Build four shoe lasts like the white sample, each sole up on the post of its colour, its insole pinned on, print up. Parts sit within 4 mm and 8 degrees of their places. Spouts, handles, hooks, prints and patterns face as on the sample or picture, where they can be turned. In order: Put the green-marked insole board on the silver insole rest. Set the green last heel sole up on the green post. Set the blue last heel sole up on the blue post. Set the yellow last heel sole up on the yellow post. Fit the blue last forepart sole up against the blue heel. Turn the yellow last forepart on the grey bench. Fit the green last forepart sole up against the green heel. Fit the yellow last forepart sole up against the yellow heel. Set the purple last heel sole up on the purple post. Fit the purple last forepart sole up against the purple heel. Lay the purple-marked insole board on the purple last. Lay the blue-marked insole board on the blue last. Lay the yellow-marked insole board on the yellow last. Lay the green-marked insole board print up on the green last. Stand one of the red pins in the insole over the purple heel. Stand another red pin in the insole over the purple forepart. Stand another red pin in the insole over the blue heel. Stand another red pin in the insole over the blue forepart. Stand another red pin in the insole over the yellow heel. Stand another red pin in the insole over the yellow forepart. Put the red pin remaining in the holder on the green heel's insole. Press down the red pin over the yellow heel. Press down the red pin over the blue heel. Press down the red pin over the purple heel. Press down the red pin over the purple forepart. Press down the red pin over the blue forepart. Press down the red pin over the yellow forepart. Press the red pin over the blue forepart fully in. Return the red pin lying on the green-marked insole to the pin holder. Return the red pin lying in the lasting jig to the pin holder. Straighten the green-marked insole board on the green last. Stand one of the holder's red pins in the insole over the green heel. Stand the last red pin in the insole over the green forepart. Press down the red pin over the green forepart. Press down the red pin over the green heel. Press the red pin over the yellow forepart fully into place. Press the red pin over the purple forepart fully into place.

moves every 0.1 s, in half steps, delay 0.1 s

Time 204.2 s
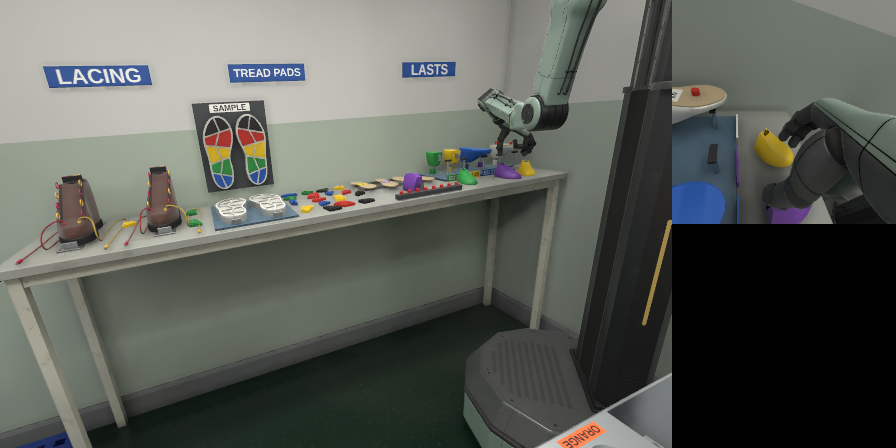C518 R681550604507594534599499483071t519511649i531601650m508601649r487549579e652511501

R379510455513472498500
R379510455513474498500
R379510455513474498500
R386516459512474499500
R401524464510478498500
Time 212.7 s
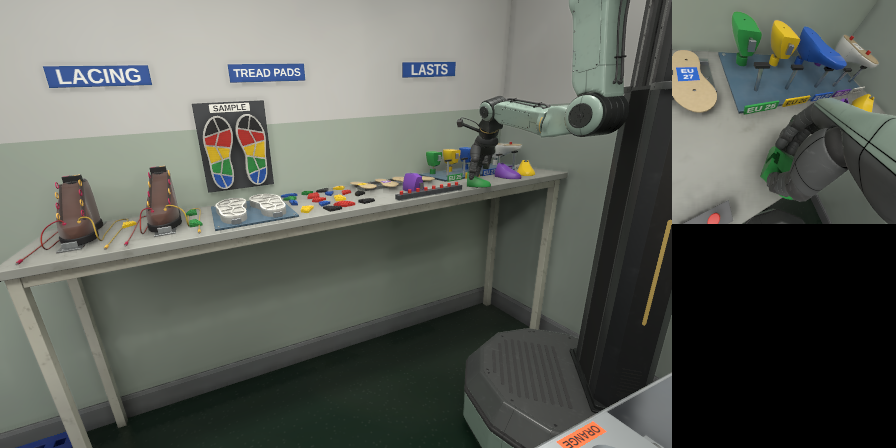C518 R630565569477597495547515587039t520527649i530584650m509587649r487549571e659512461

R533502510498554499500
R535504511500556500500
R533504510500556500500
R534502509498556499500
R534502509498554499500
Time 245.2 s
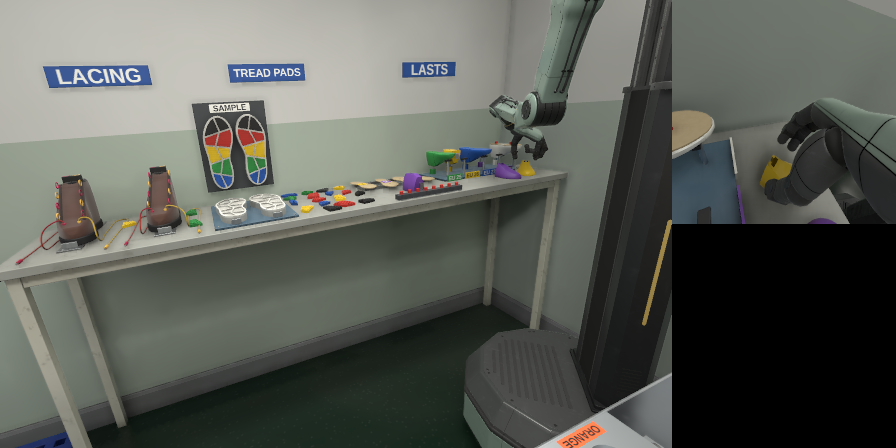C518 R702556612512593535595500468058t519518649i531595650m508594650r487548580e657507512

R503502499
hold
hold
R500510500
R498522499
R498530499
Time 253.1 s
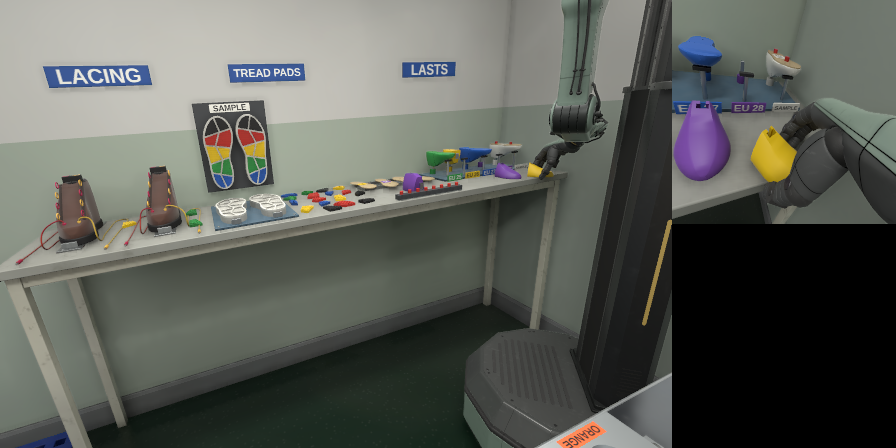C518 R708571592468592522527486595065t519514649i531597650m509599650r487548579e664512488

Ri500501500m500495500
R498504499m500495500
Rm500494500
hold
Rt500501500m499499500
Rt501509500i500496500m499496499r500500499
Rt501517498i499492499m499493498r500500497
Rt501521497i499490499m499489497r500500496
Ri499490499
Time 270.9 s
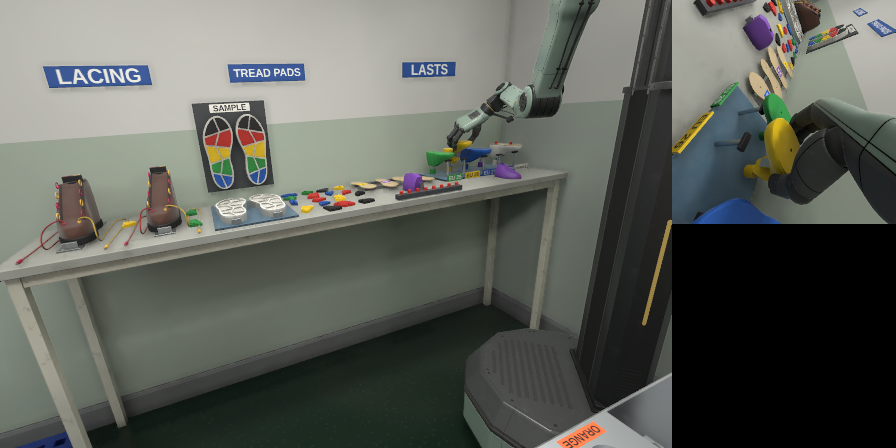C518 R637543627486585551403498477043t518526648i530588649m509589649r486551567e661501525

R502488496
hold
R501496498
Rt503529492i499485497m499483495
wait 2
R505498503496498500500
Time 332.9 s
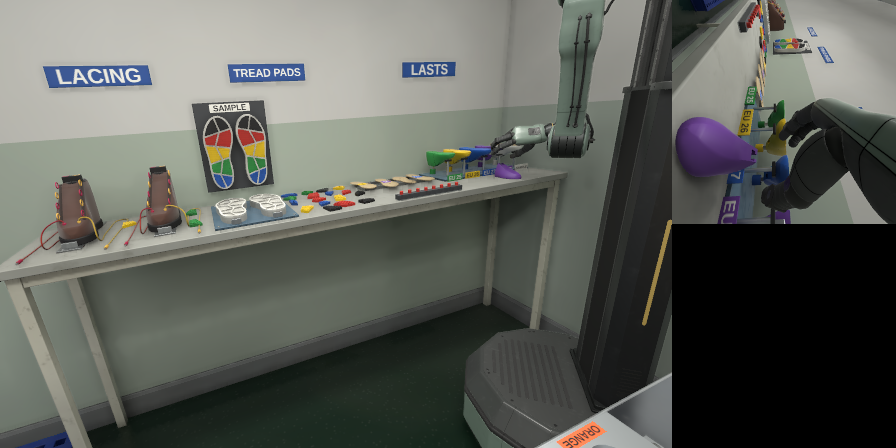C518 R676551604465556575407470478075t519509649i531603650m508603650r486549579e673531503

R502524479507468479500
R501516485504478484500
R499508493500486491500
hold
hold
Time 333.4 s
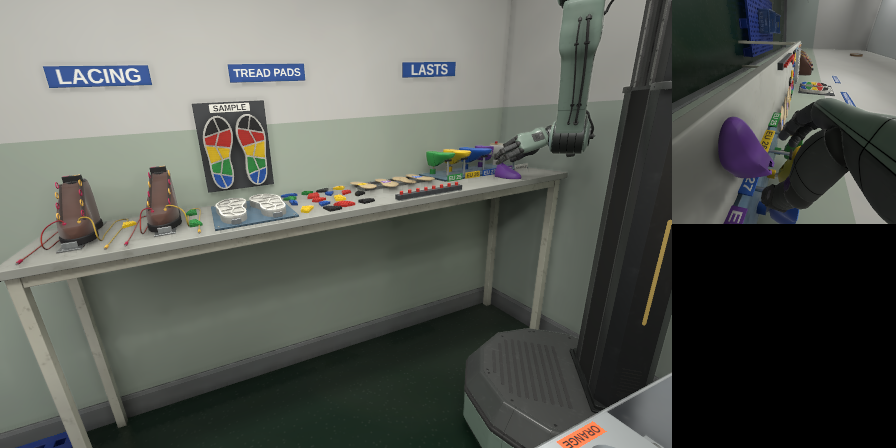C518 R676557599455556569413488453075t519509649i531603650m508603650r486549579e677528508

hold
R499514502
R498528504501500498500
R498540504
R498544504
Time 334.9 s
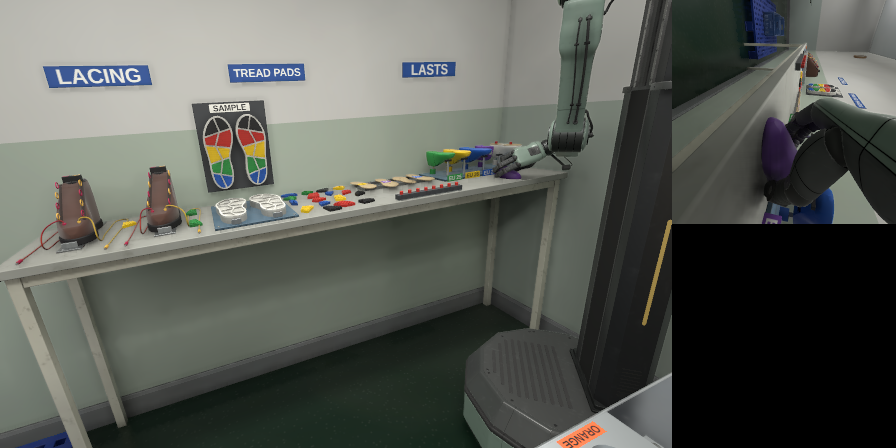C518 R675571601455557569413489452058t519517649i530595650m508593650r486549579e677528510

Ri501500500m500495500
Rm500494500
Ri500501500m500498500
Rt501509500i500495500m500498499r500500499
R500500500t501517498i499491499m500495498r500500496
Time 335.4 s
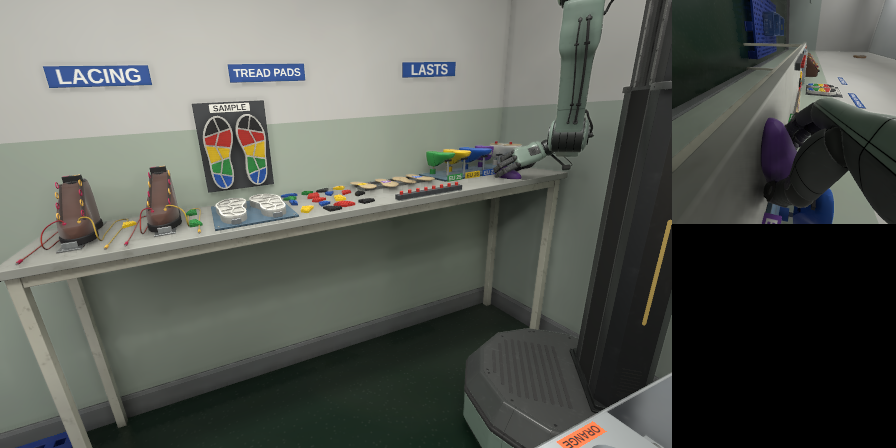C518 R675570601455557569413489452057t519515649i531594650m508587650r486549579e677528510

R500492500t502523497i499488498m500491497
R500486500t501520497m500490497r500500496
Rt501521497i499488498m500489497r500500497
Rr500500497
R500496500t501522496r500501497
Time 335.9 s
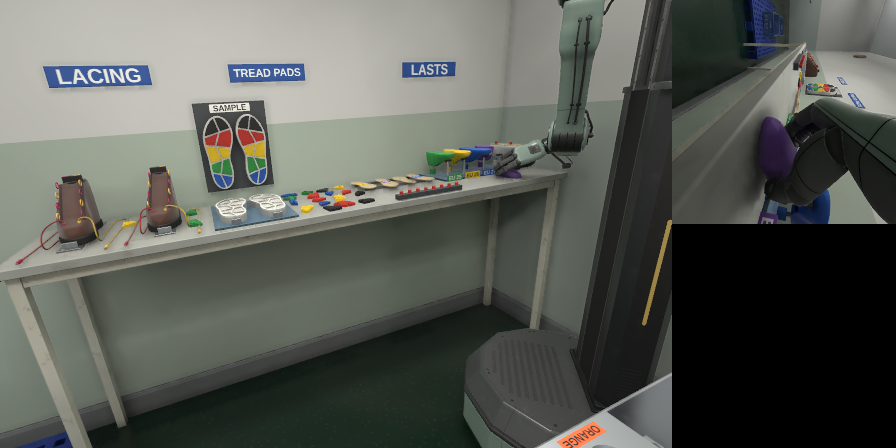C518 R675569601455557569413489452052t519518649i530592650m508586650r487549575e677528509

hold
R500496500r500501497
R500486500
R501476498r500501497
R501472498495504502500
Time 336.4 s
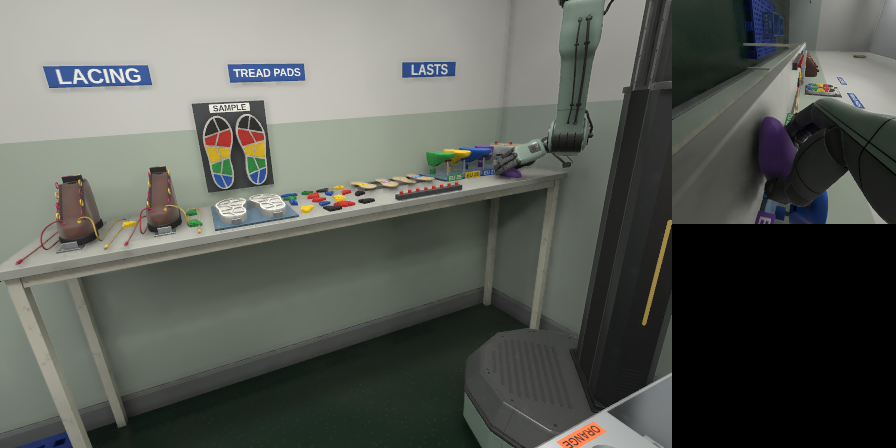C518 R675567601455557569413489452052t520518649i530592650m509586650r486550570e677528509

R501472498488508505500
R502480496478516511500
R505490496469522516500
R507492495464526517500
R509492496459530517500
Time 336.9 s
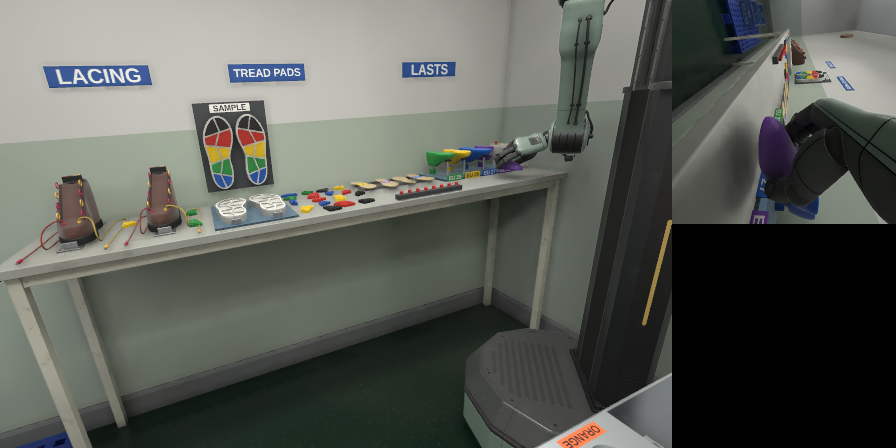C518 R676562600458564564409475465052t520518649i530592650m509586649r486551568e677528508

R509492496457530518500
R508492497459530519500
R508492497459530519500
R509494496457530518500
R509496496457530518500
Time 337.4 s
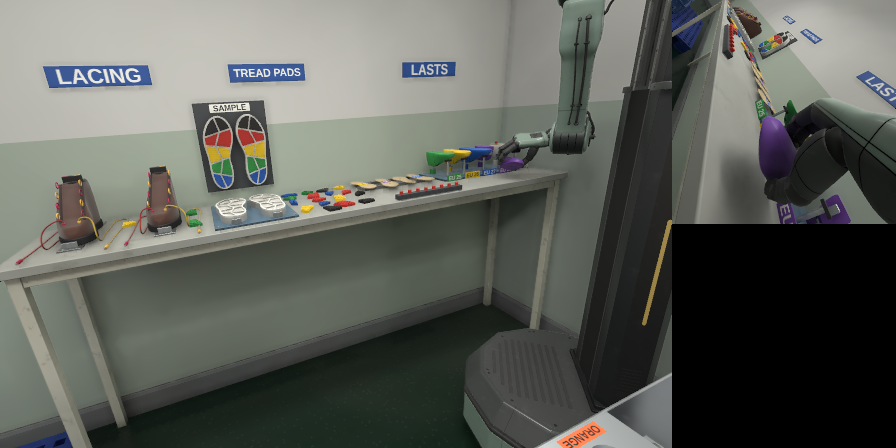C518 R678561598461579548411455502052t520518649i530592650m509586650r486551568e677529507

R509498496459530519500
R511500497459532519500
R511500497459530519500
R511500497459530519500
R511502497458530516500
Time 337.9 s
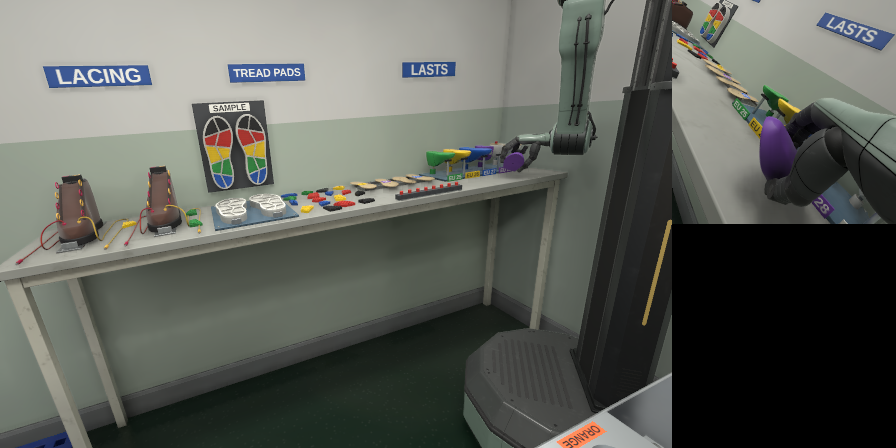C518 R681561596456587523429451550052t519518649i530592650m509586650r486551568e677529505

R511504497458530516500
R511506497459530519500
R511510497459530519500
R513512498459530517500
R511512497466526514500
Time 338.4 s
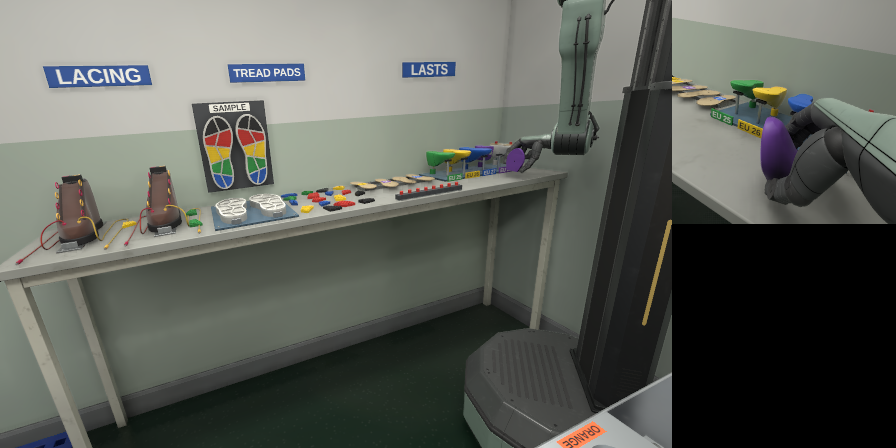C518 R683563595444583502456468584052t519518649i530592650m509586650r486551568e677529505

R506512497475518509500
R504516497486510506500
R501518498495504502500
R500512500498502499500
R500504500
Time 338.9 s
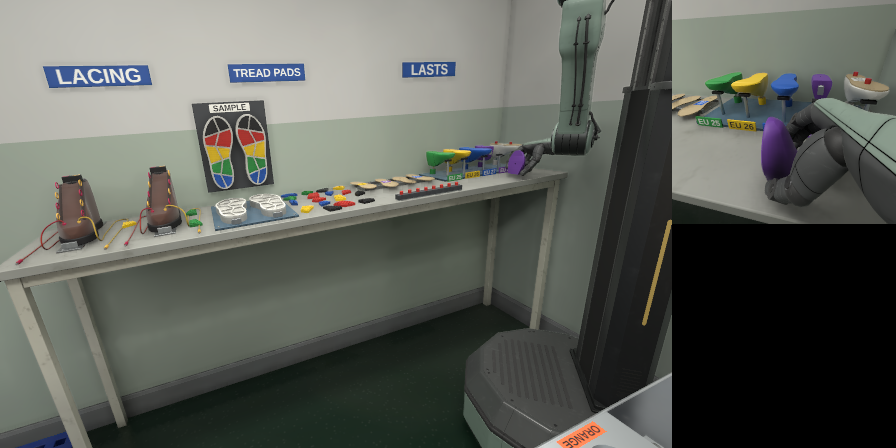C518 R685567594437577495472484595052t519518649i530592650m509586650r486551568e677529504

hold
hold
R500502500501500498500
R498506499502502496500
R499508497501504494500
R499508497501502494500t501517498i500492499m499492498r500501499
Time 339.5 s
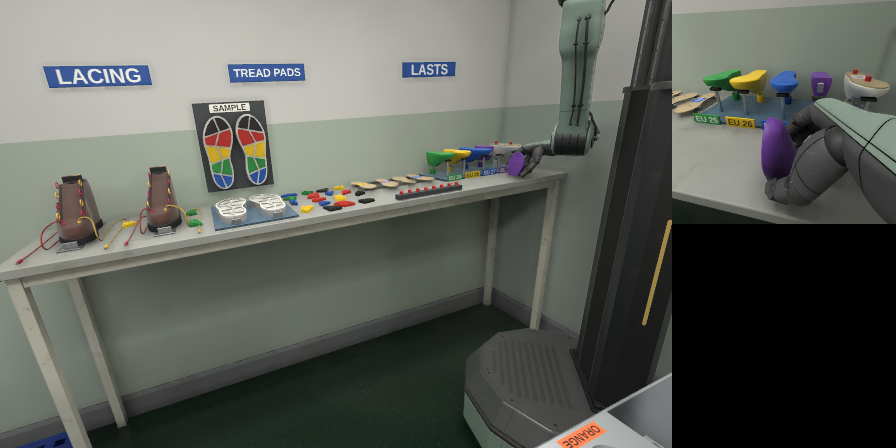C518 R685568594438578496473484595052t519518649i530592650m509586650r486551568e676530504

R498506499t500506500i500497500m500497500r500501500
Rt499500500i499500500m501500500r500499500
R498506499t499499500i499500500m500500499r500499501
Rt499499500i500500499m500500499
Rt499498500i501500500m500500499
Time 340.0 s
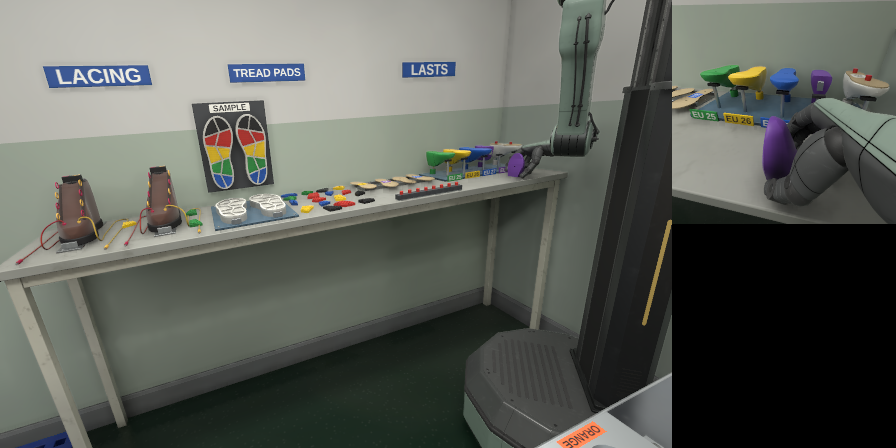C518 R685569594440580496473485595054t520518649i530594650m509588650r486551568e676530503

Rt498496500i500502500m500502500
Rt498492500i500506500m500509500r500499503
Rt498487500i500510500m500516500r500499506
Rt498485500i500510500r500498508
Rt497486499i500504500m500506500r500499507
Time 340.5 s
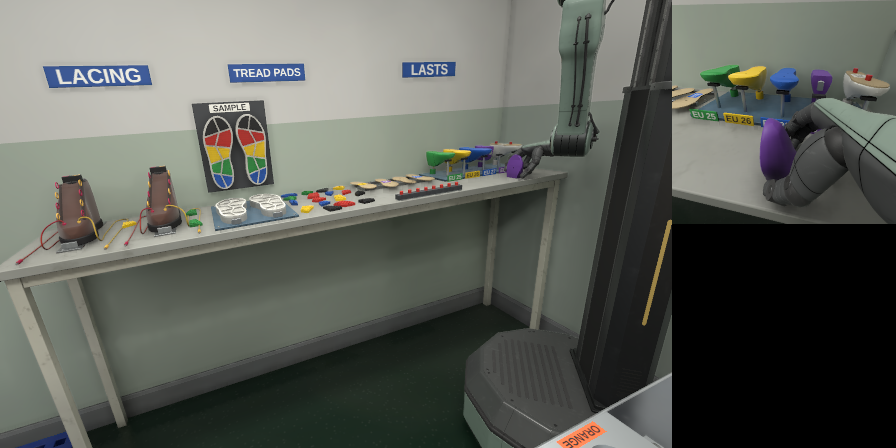C518 R685569594440580496473485595065t521515649i530601650m509598650r487550571e676530503

R499506497501502498500t496488499i500499500r500499505
R497504496504502493500i500497500m499499500
R495498497507502486500t495492499
R491492495509502473500t494494499r500500501
R490486493514504460500t495497499m500499500
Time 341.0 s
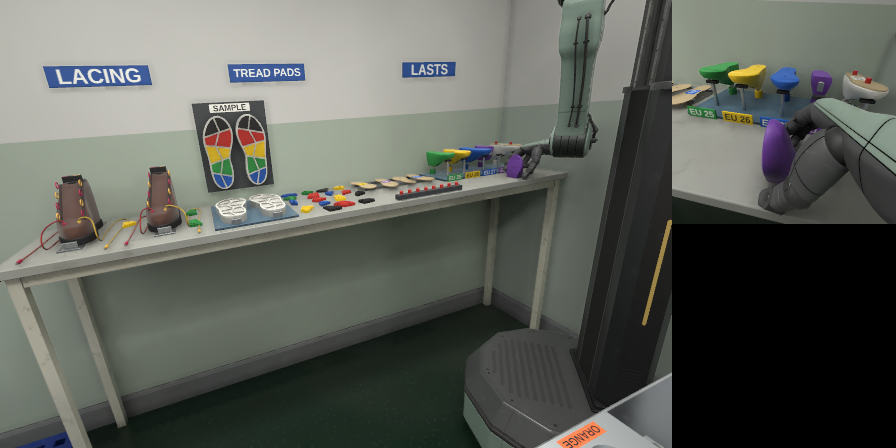C518 R685569594443582498474485595080t522505649i530604650m508604650r487548579e674531501

R486480493519506451500t498502500
R486476493520506445500t502507501
R485476494519506442500t503508501
R485478494520506445500
R485482494520506445500t501503500
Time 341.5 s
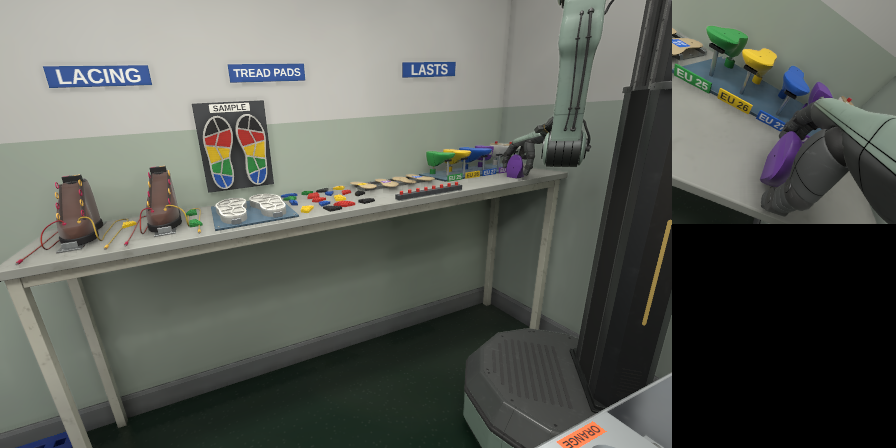C518 R683564593489598514471483594078t518506648i530603650m508603650r487548580e660535487

R486484493520506445500
R488486494520506445500
R489488494519506447500
R488494496516504452500
R490500497512504459500
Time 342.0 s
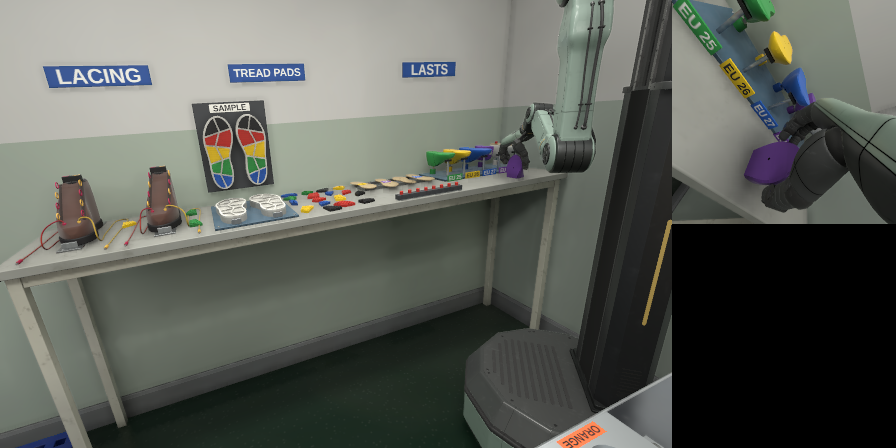C518 R682559592541586530467483593075t519509649i530603650m508603650r487548580e651535467

R493506496512504464500
R495506497511504465500
R495508497510504467500
R495508497511502470500
R495512497510502472500
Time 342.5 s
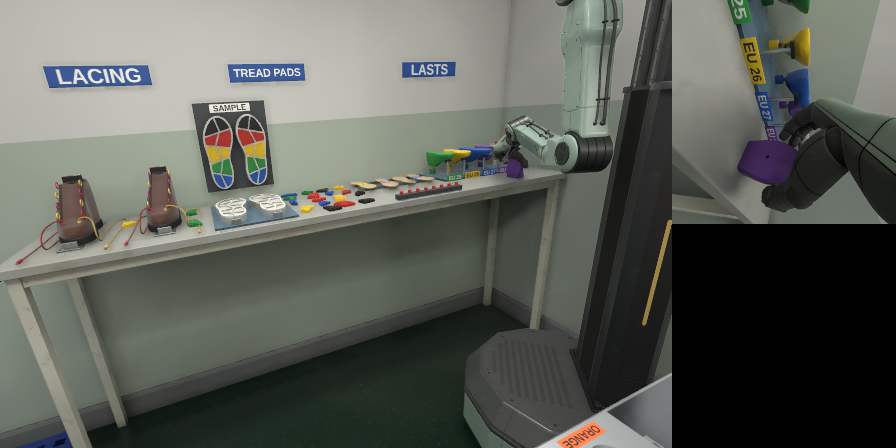C518 R681559591569563536465484592075t519509649i530603650m508603650r487548580e654534458

R496516498508504472500
R498520499508504472500
R498524499509502473500
R496528498509502475500
R496528498507502479500
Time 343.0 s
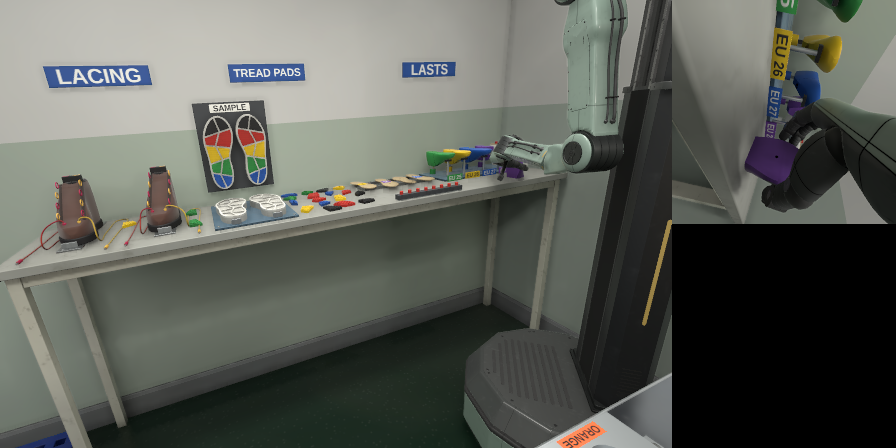C518 R681562591582542539464485592075t519509649i530603650m508603650r487548580e657533456

R497522501505502482500
R499514502504502488500
R500506500503500495500
hold
hold
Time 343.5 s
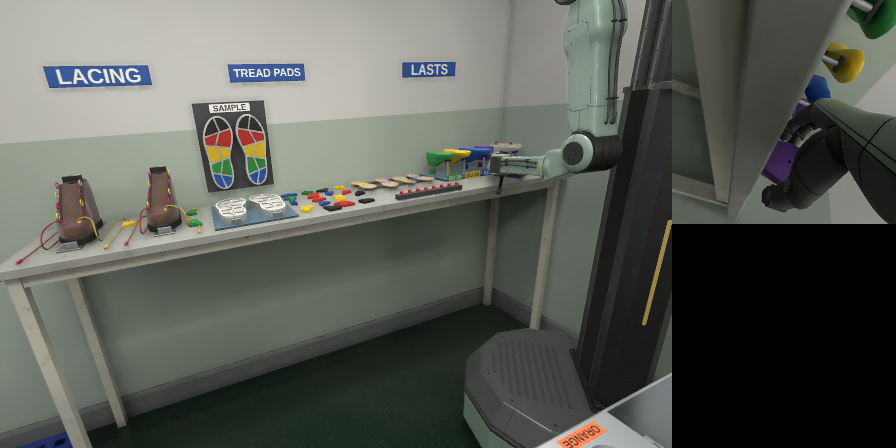C518 R680567591588526540463486592075t519509649i530603650m508603650r487548580e658534458

hold
R498500504498502499500t500504500i500497500m500496500
R495500506498504499500t500505500i500495500m500495500
Rt500505500i500495500m500495500
Rt500505500i500495500m500495500
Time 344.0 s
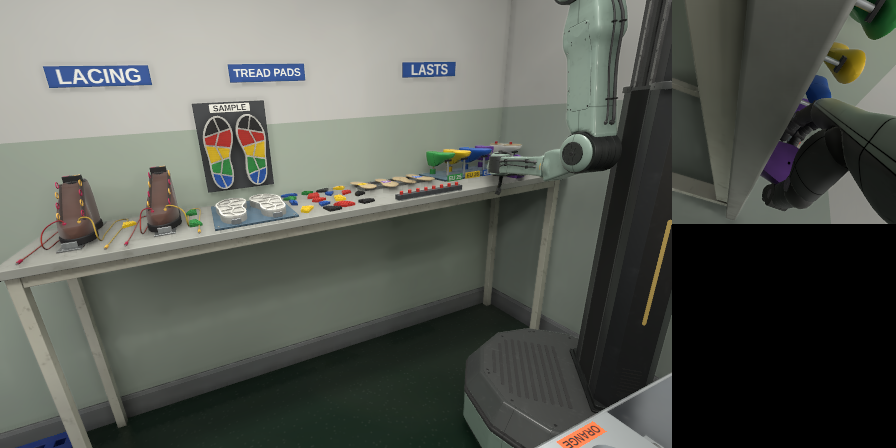C518 R680567591589525539464487592071t519511649i530601650m508601650r487548580e658534459

Rt500499500i500495500m500499500
Rt500499500i500495500
Ri500495500
Rt500501500i501500500
Rt501516499i500495499m500493499r500500498
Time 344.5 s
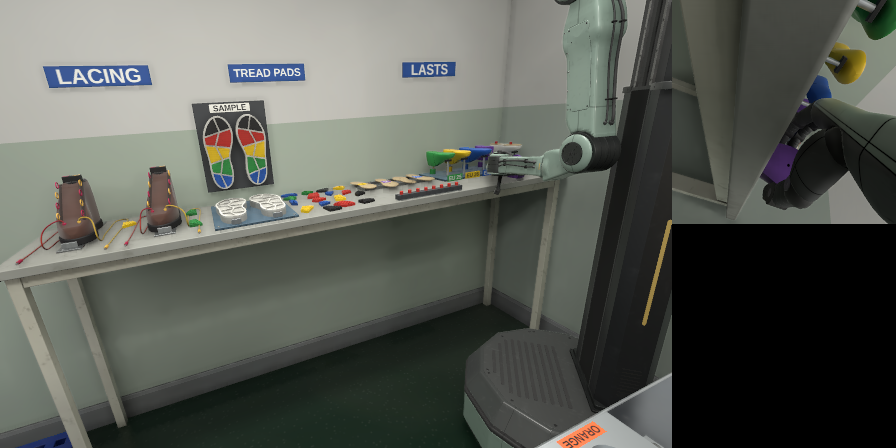C518 R680567592589526538464487592065t519512649i531593650m508598650r487548580e658534459

Rt502531496i499488498m500486497r500500496
R500498500t503540492i498481497m500481495
R500486500t503538492r500500496
R499470502t503539491i498479496m499479495r500500497
R499454506502504505500r500500497
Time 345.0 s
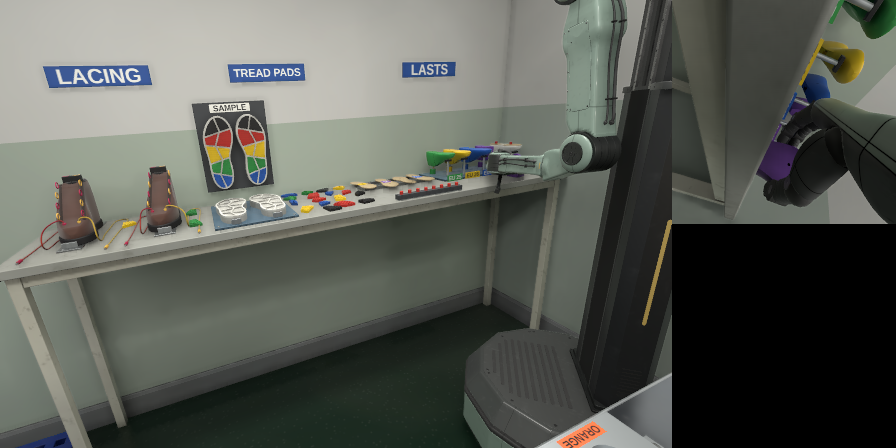C518 R680565592589526538464487593059t520516649i531593650m508596650r487548575e658534459

R501442512505510512500r500501497
R502438526510518523500
R502440539515526532500r500501497
R503448547516530538500
R503454547519532541500t502539490r500501497
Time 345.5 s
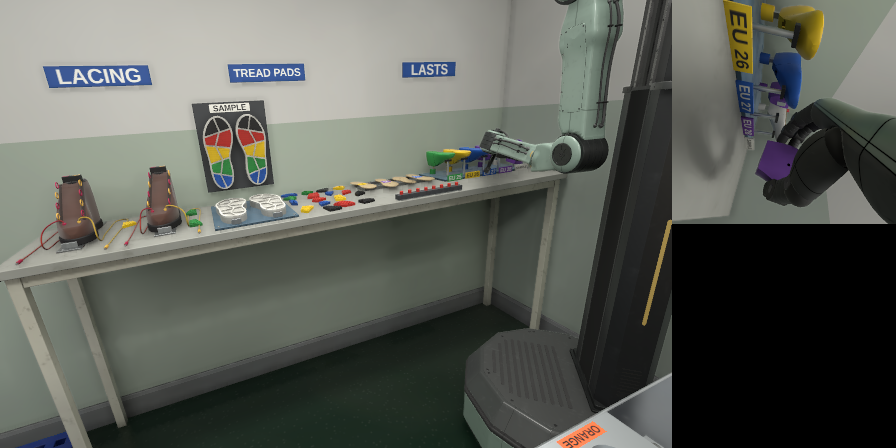C518 R680551598587541527483473595059t520516649i531592650m508596650r487549570e656535467

R505458546519532541500
R505460546519532541500
R505462546518532543500r500502499
R505464546518532543500
R506464544519532541500
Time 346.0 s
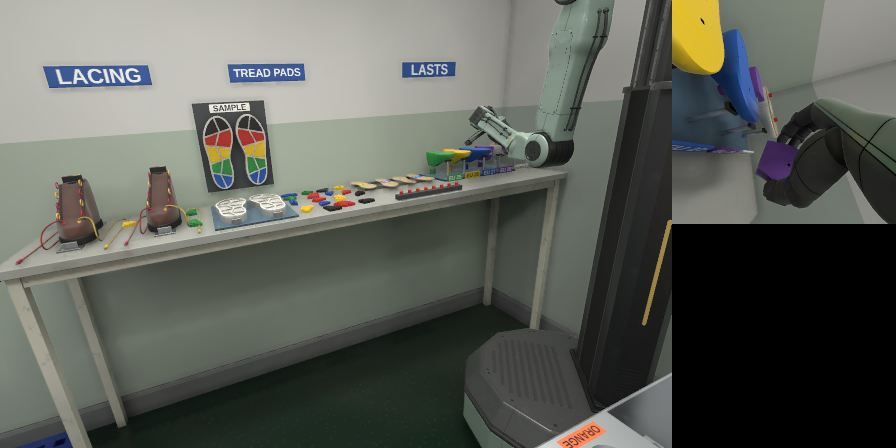C518 R681542609572568513522459589059t520516649i531592650m508596650r486551568e651535491

R506464544517530541500
R506464544517530541500
R509466543519532541500
R509472543519532541500
R510480541519532541500
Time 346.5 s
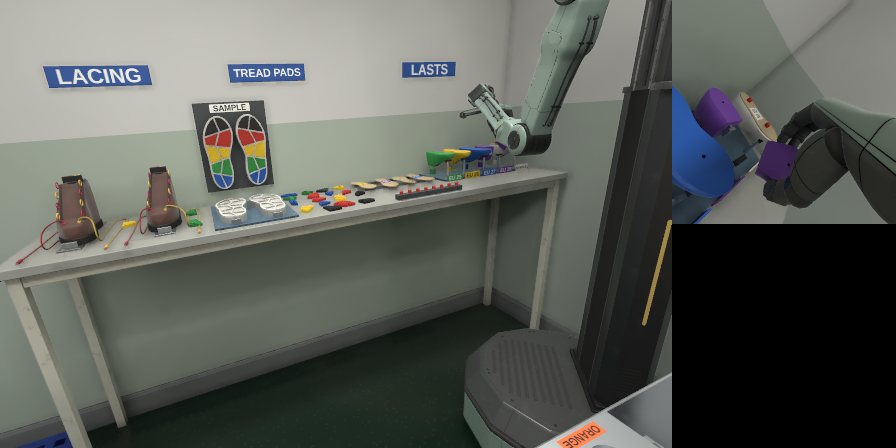C518 R682534622539591510567464565059t520516649i531592650m508596650r486552567e650529514

R508488540519532541500
R509494539517532541500
R509496539517530541500
R507498538518528539500
R507500531515524532500
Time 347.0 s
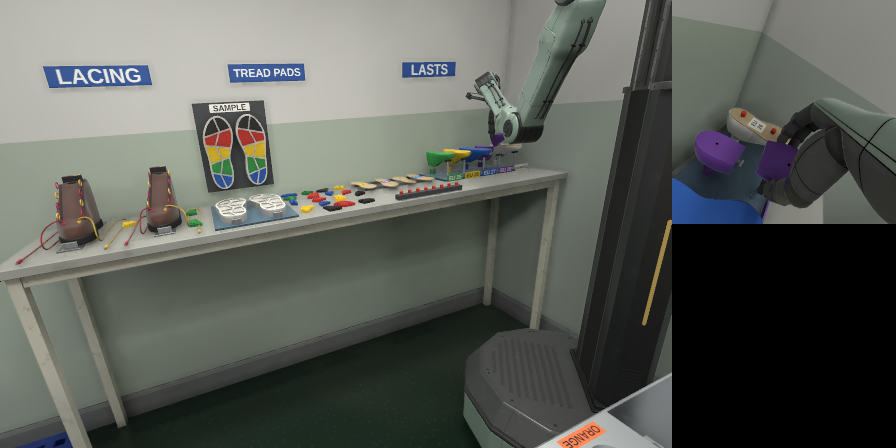C518 R683532633508598518591485539059t520516649i531592650m508596650r486552567e653521530

R504502522510518523500
R499510515504510513500
R496516512502504505500
R497512505
hold
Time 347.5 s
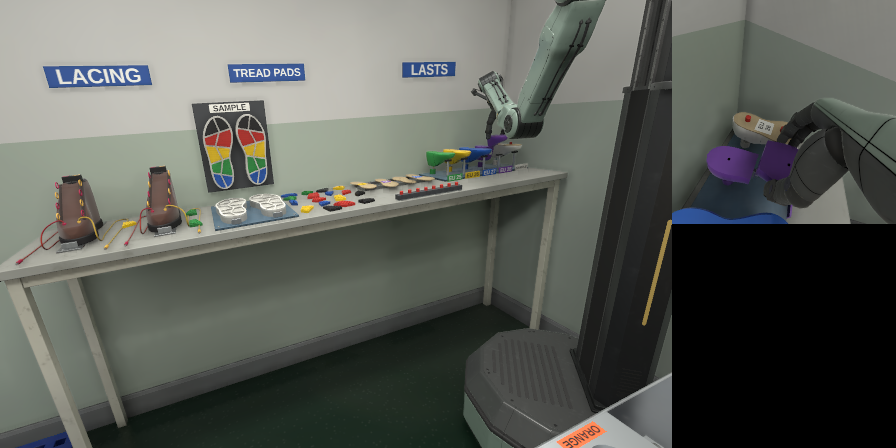C518 R682535640492596526597501525059t520516649i531592650m508596650r486552567e656518536

hold
hold
hold
R501504503501498503500t501539491m500480495
R500508504503498504500
R501508503501498503500
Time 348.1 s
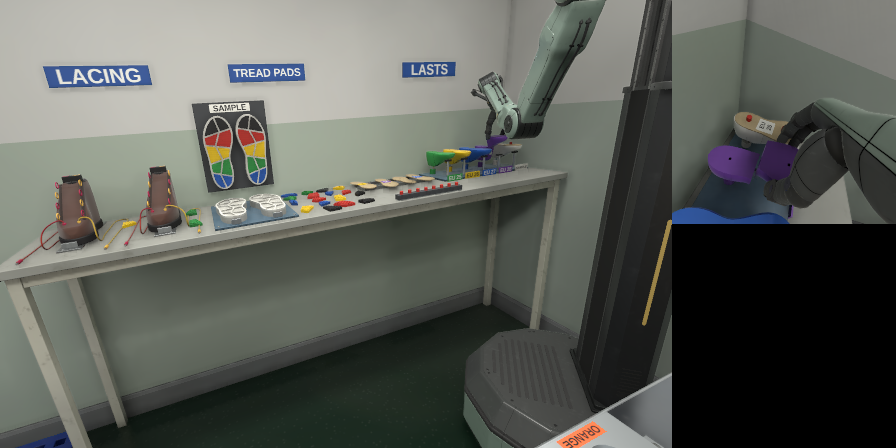C518 R682535640492596527597501525059t519516649i531592650m508596650r486552567e656518535

R502508501
R499508502
R497510501
R498514504t505539491m500480495
R497514505
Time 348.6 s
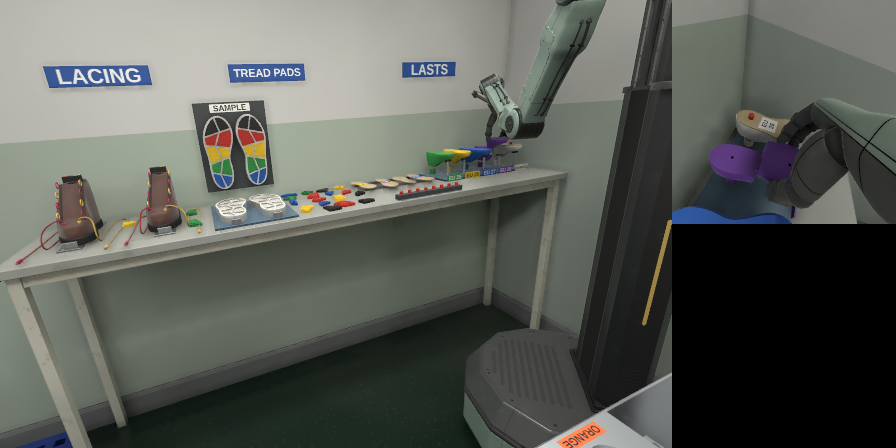C518 R682537641490596527596502526059t517516648i531592650m508596650r486552567e656518535

R497512505
hold
R496508503500500500500
hold
R497506501t506539491
R499504502
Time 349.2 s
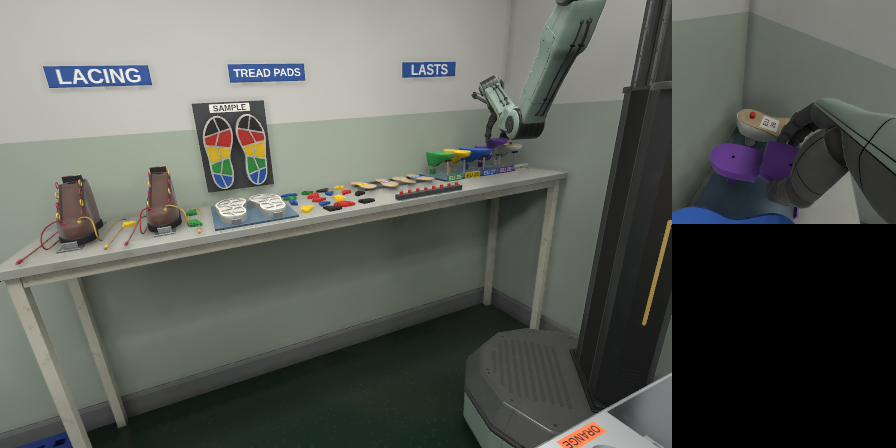C518 R682539641490596528596502526058t517516648i531592650m508596650r486552567e656518535

R500502500t505530495i498485498m500485497
R500500500t501510499i499495499m500495499
Rt499500500i500501500m500501500
R499498502t499500500
Rt499500500i500501500m500501500
Ri500501500
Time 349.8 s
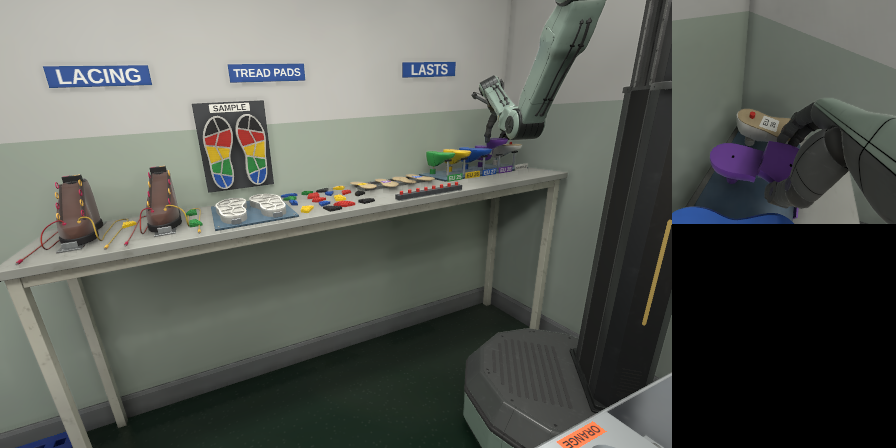C518 R682539641490596527596502526062t517514649i531593650m508597650r486552567e656518535

Rt500498500i500503500m500503500
Rt501494500i500506500m500506500r500498504
Rt502493500i500509500m500509500r500499506
Rm500506500r500499506
Rt501498500m500502500r500499506
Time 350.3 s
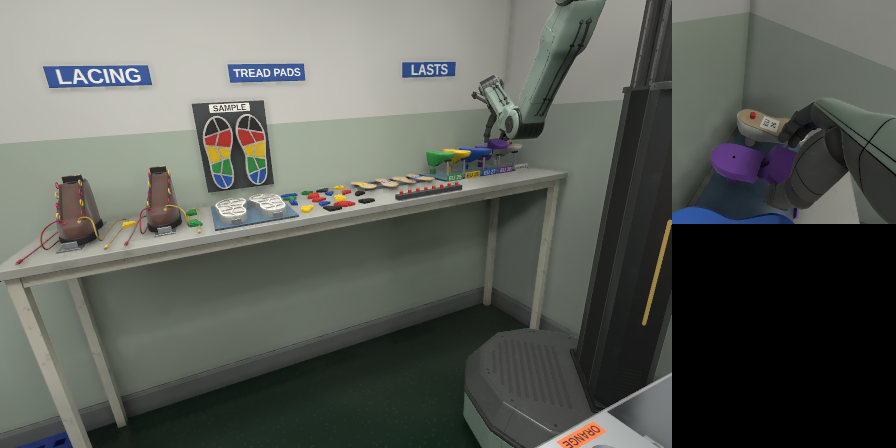C518 R682538641490596527596502526070t518511649i531598650m508602650r487551569e656518535

R500498500i499502500m500499500r500498505
R501486498m500498500r500498505
R503474499t501501500
R505468503500498496500
R511470506497496489500
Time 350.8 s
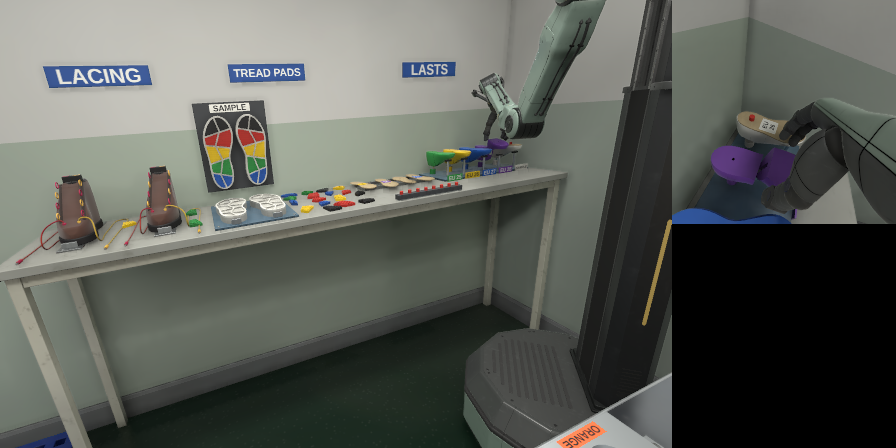C518 R682536641490596527596502526078t519507649i530604650m508605650r487548579e656518536

R523478512493494478500
R532486517492492471500
R532490517492492471500
R527494514494494477500
R515506510498496486500
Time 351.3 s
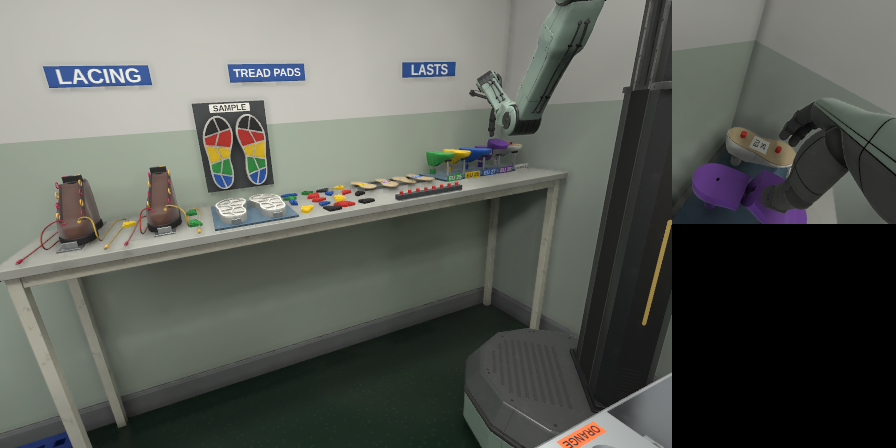C518 R690530644508597522593485532077t520508648i530604650m508604650r487548579e656515539

R503518506
R498516508
R496508512500500500500
R495504513
R496506516
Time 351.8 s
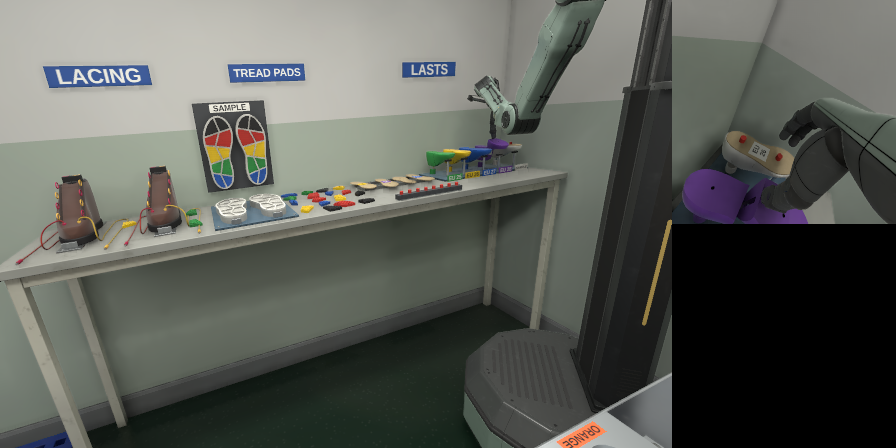C518 R692532647514597521592480534076t519508648i530604650m508604650r487548579e656514540

R496508516
R498512512
R498518508
R500524504
R501530503t502499501
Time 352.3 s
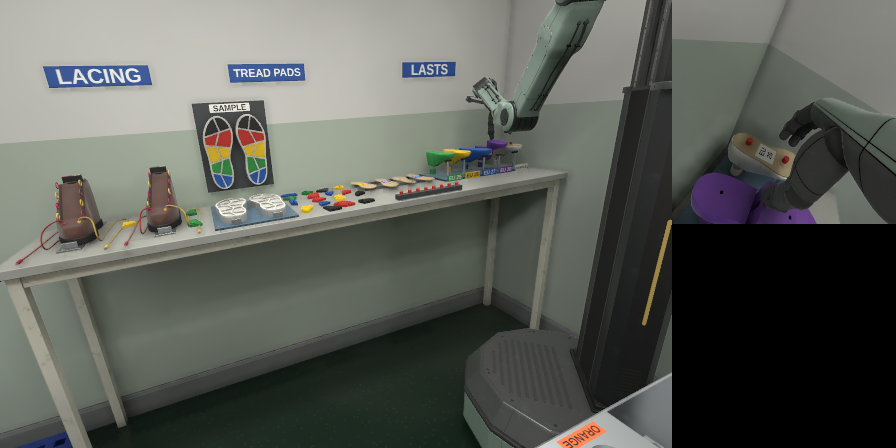C518 R691534650513597520592480534076t519509648i530604650m508604650r487548579e655512543

R499534502
R499538502
R499540502
R499540502t501498500
R499540502
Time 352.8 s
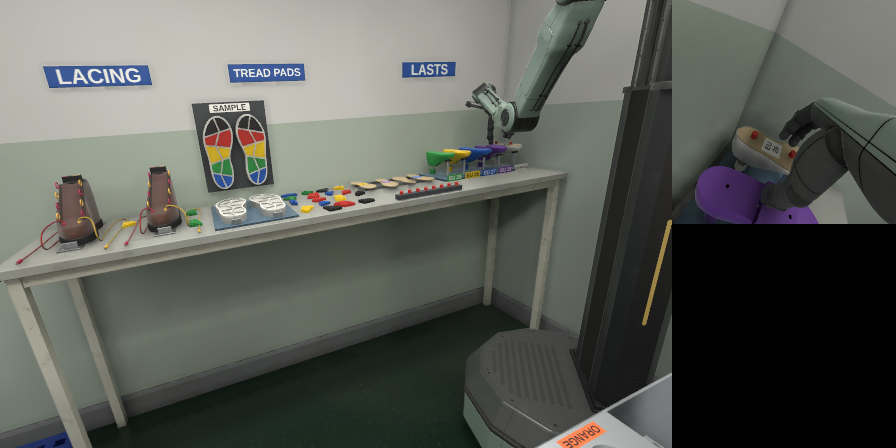C518 R691540651512597521592481534076t520509649i530604650m508604650r487548579e655513542

R500538500
R501544498t500498500
R501544498
Rt499497500
Rt499496500
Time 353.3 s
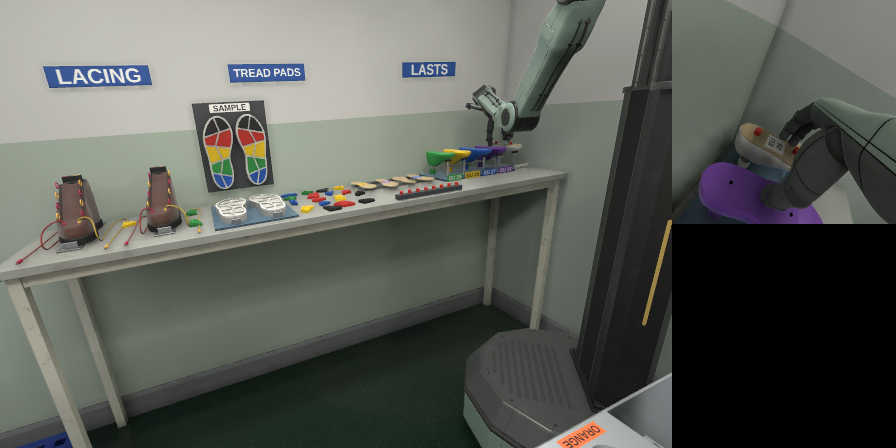C518 R690542651511597521592482535075t521510649i530604650m508604650r487548579e656513542

hold
R503538499t499495501
R501528498
R500512496t499494501
R498490495t498494500
